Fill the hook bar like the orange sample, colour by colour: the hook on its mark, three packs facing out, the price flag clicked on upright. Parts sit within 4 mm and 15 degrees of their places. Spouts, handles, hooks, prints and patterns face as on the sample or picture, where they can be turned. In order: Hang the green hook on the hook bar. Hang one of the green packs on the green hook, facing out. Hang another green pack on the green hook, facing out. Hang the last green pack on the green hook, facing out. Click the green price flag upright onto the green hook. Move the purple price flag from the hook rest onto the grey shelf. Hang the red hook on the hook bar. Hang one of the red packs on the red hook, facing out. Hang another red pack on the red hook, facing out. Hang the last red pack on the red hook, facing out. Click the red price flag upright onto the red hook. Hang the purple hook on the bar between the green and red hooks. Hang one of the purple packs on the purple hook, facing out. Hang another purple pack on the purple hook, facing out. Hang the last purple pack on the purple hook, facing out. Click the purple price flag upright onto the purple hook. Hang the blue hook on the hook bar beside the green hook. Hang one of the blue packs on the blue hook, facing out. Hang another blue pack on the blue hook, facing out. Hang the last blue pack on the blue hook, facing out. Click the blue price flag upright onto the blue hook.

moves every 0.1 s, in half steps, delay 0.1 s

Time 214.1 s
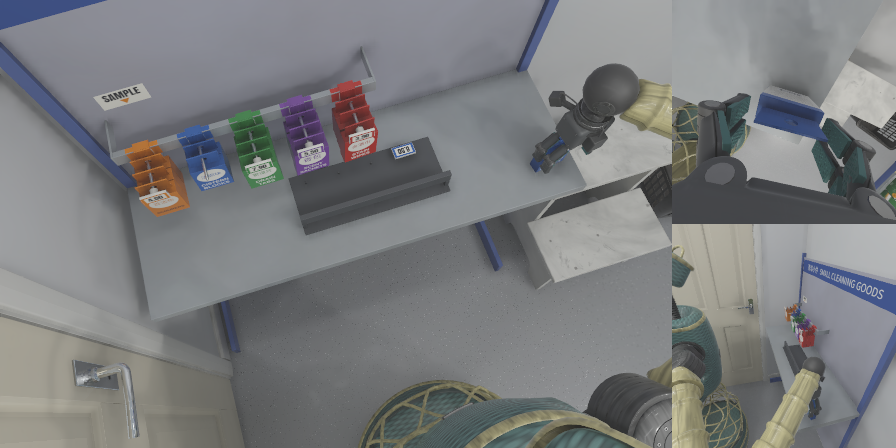C570 R606762384499600500590500544090e712713325

R500498498500500500477
hold
hold
hold
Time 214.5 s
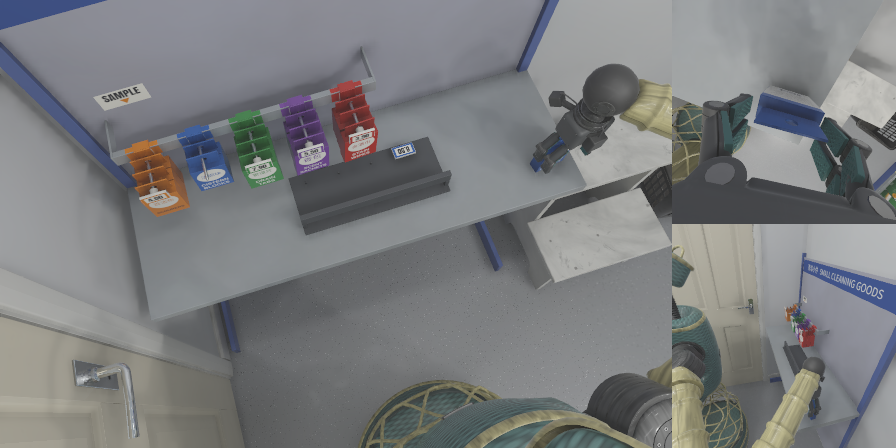C570 R607762384499600500590500544077e712713324

hold
hold
R496486499
R490472497
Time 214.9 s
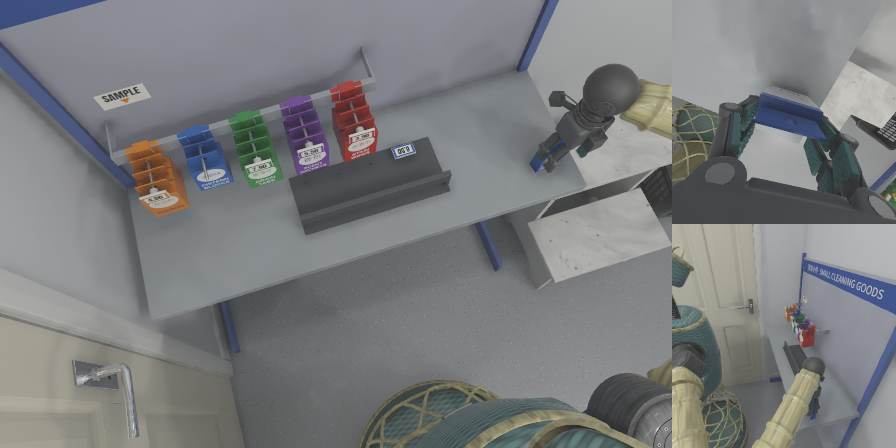C570 R607762384499600500590500544069e712713324

R466468485
R439472473500502500500
R412472465500504498500
R393472456500504500500
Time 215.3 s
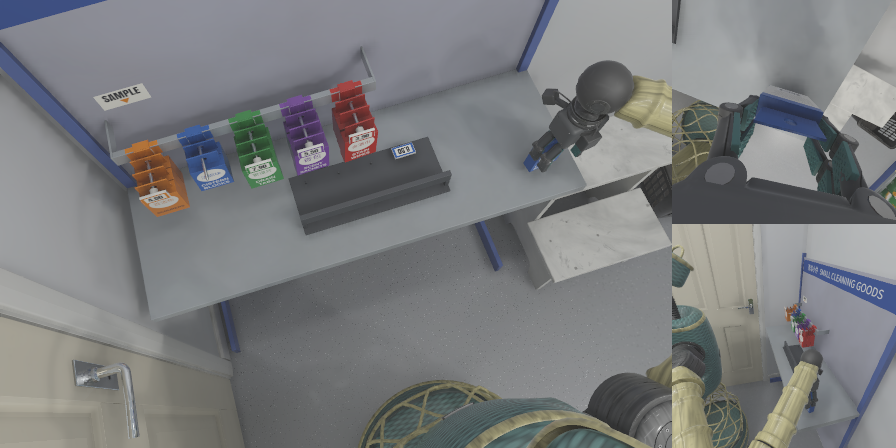C570 R599756381499600501590500543069e708710329

R384472450500504500500e429460570
R382474450500506500500e418460573
R382478450e408456571
R380478450498504502500
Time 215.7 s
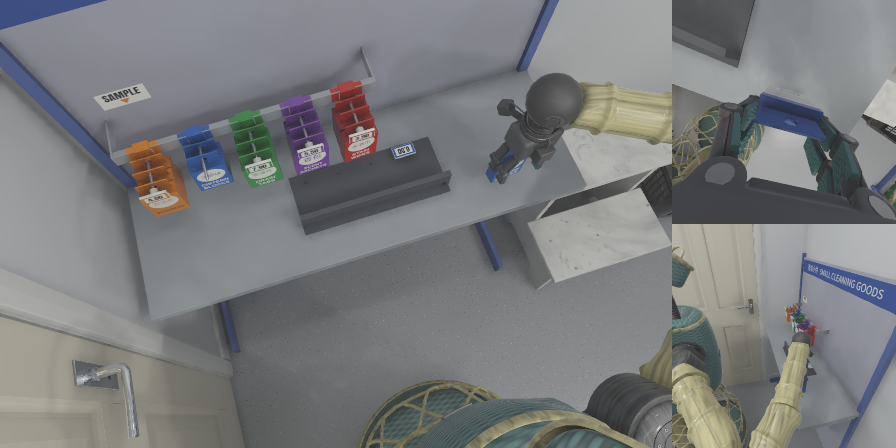C570 R575751371500600501592499540069e693701344

R380478450498504502500
R380480452500504502500
R380482454500504502500e385458554
R379482456500504502500e379464549
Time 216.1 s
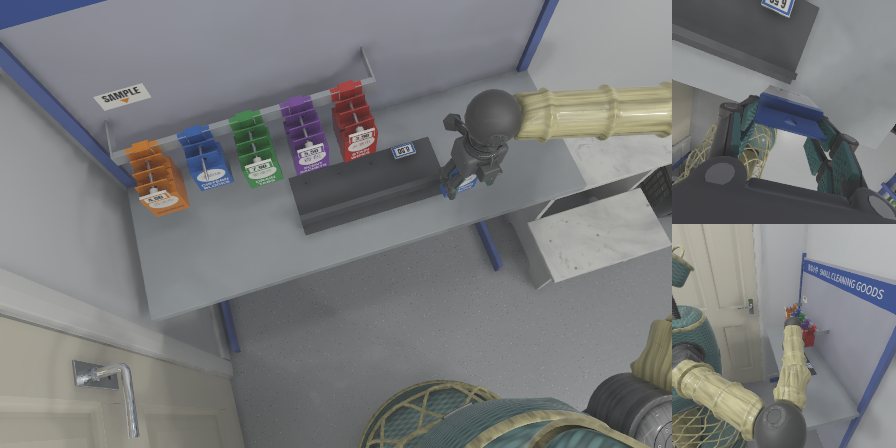C570 R549746360500600501593499537069e670689358

R377484457500504502500e374464542
R377484457500504502500e372462533
R376486461e369468527
R376486465500502502500e367474521
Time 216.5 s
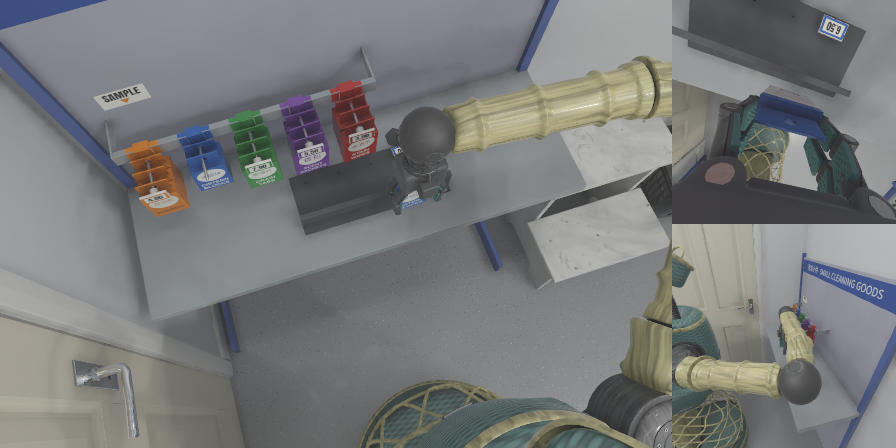C570 R523743350501600500594499534069e642680368

R373486469e369476513
R373486473500502502500e368478505
R372486479e371482499
R371484483500502502500e374486493
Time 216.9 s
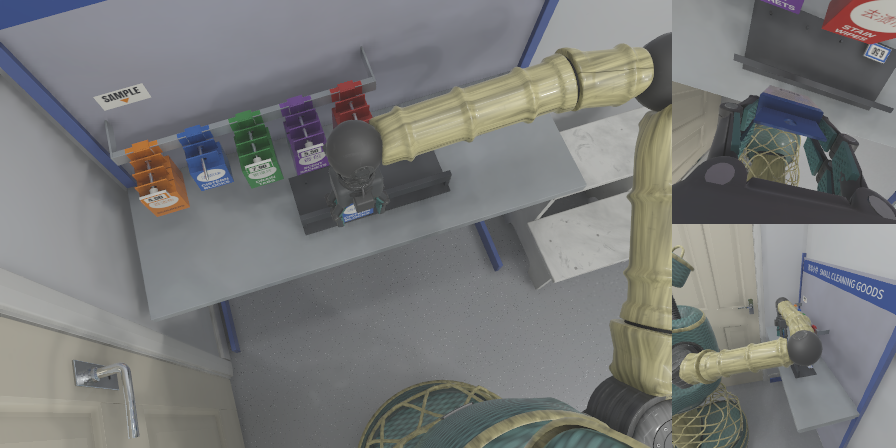C570 R495740343501600500594499533069e612675371

R372484489e376492488
R372484493e379494482
R371482497502502502500e380496476
R370482501
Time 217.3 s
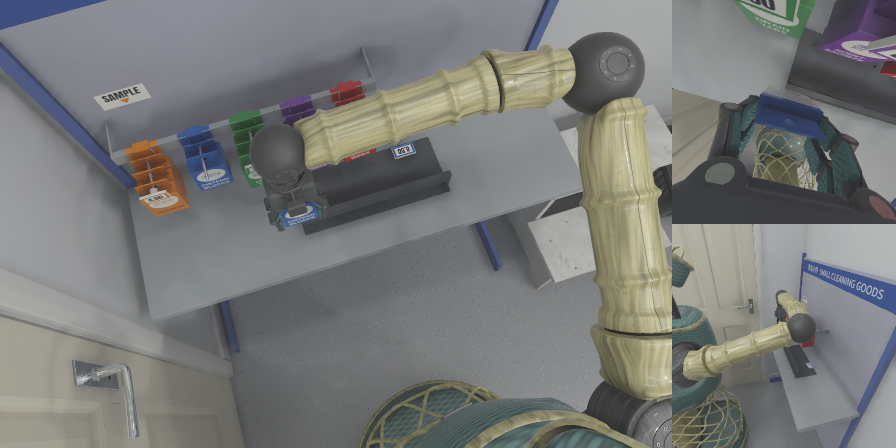C570 R468736340501600500595499532069e584672368

R375484508
R385484511
R409488511
R438492509
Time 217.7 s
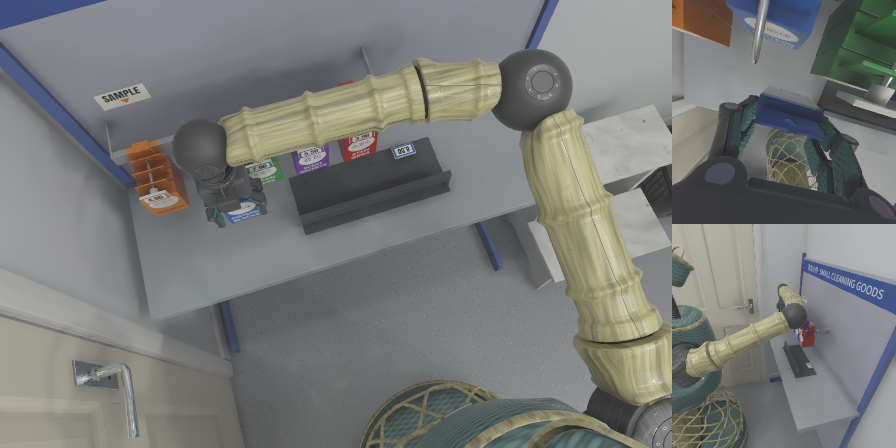C570 R441733341501600500595499531069e559672361

R471494508
R491496505
hold
R500500502
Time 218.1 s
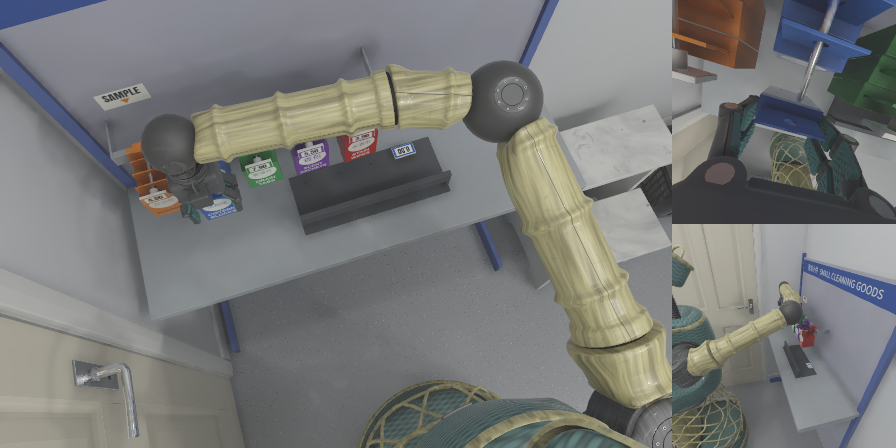C570 R432732342500600500595500531069e552672358

hold
hold
hold
hold
hold
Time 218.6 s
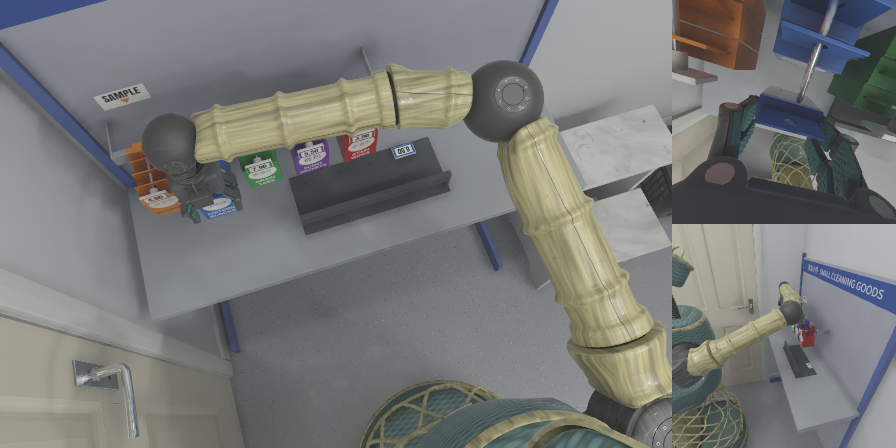C570 R432732343500600500595500532069e552672358

R502500500
hold
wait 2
R498502512
R496502524498500500500
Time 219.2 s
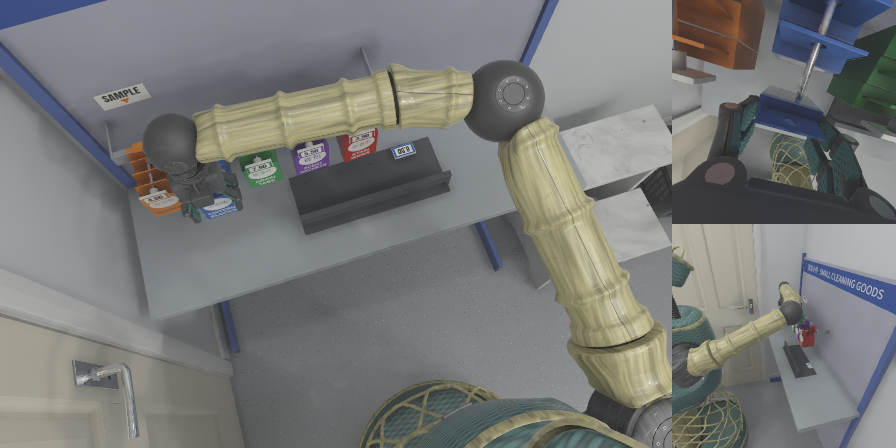C570 R432732343500600501595500531069e552672358

R494502529
R492500529
R492500525
R493502521
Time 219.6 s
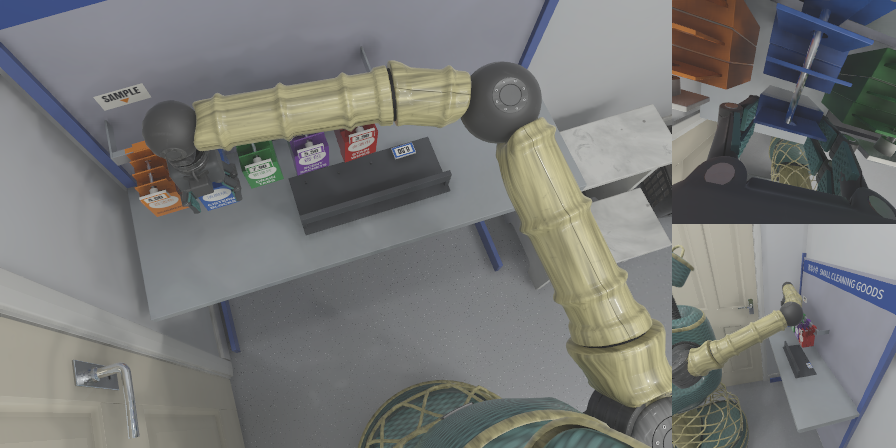C570 R431732349500600499595500532069e551674358

R496504514
R497502504
hold
hold
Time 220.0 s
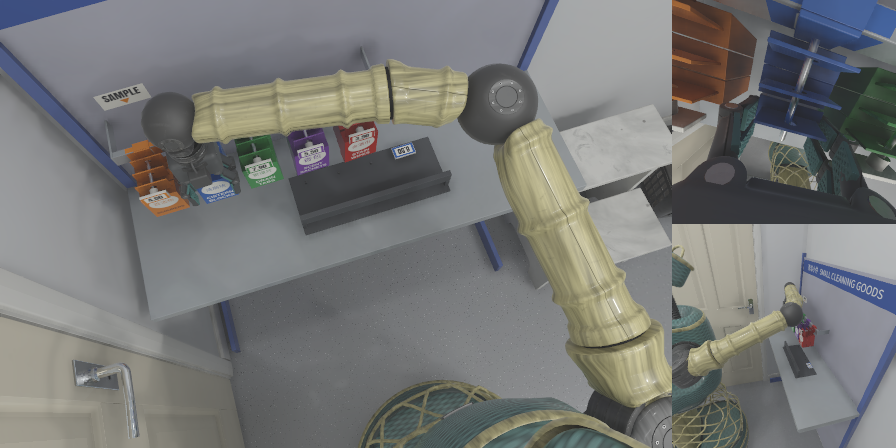C570 R430733352500600499595500531069e551675358

hold
R500500500500500500513
hold
hold
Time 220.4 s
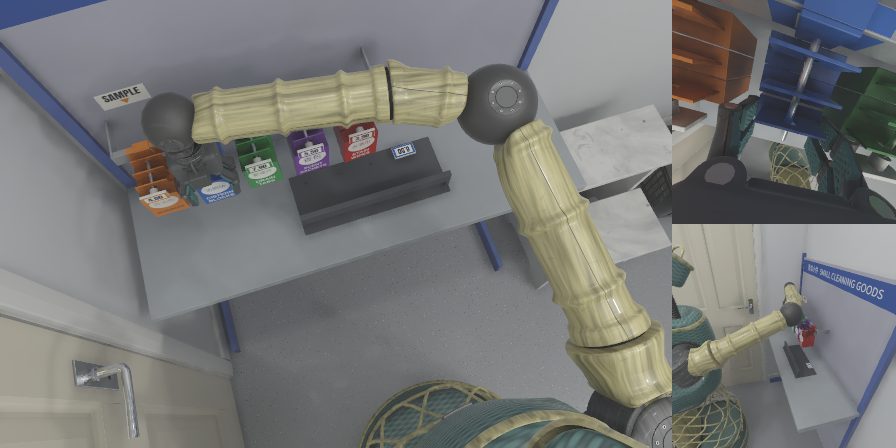C570 R430733352500600500595500531076e551675358

hold
hold
hold
hold
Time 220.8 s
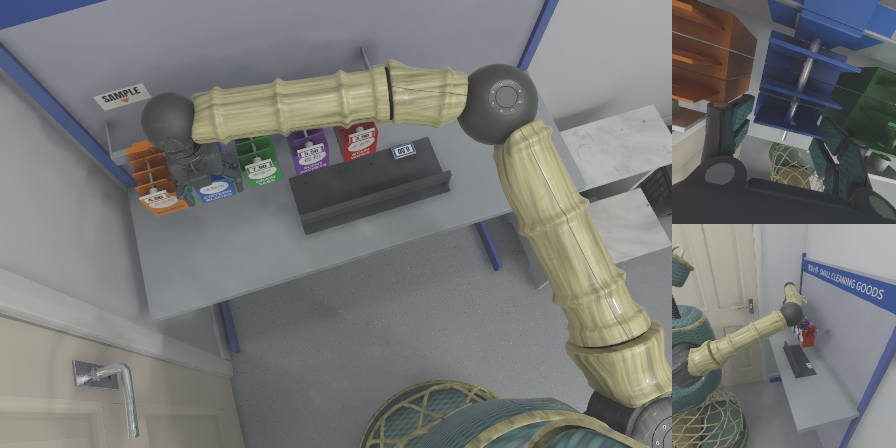C570 R430733352500600500595500531082e551675358

hold
hold
R500478498e498498498
R500456498
R504438499500496500500
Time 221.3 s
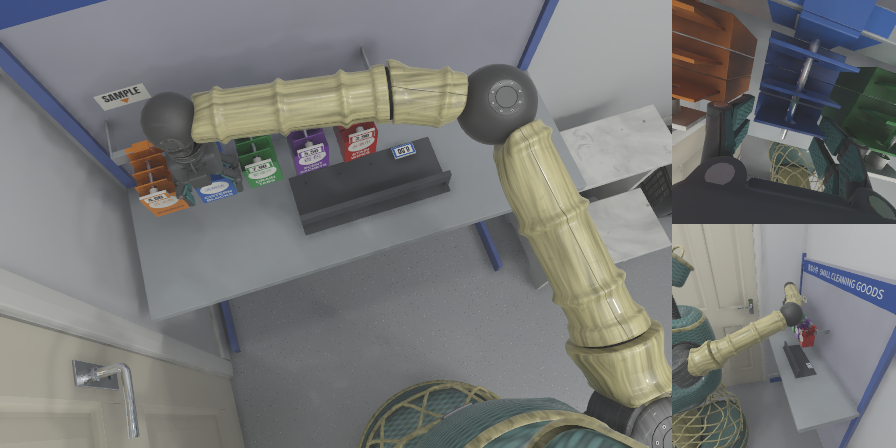C570 R430731352500600499595500532082e551675358

R510428500502492500500
R531420497504476501500
R557420494508458501500
R582434494510444501500
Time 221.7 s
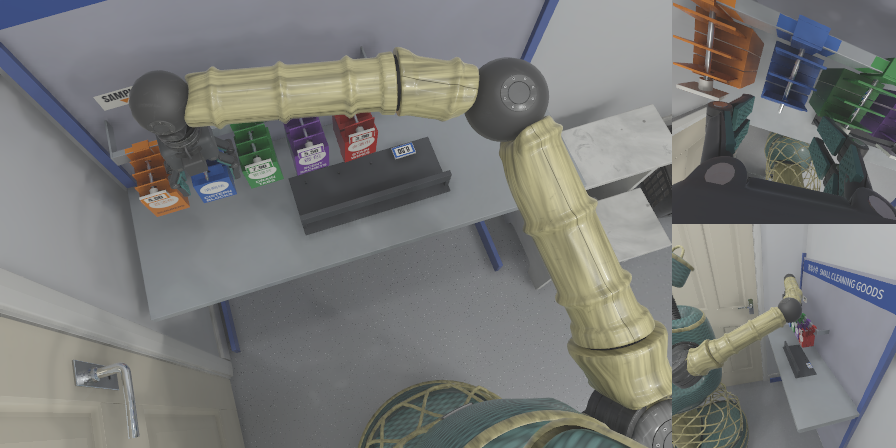C570 R433716351500600501592500540082e554668357

R596458492512436500500
R602482491514432498500e599494531
R604496491515432496480e600504531
R606510494515434494500e601512529
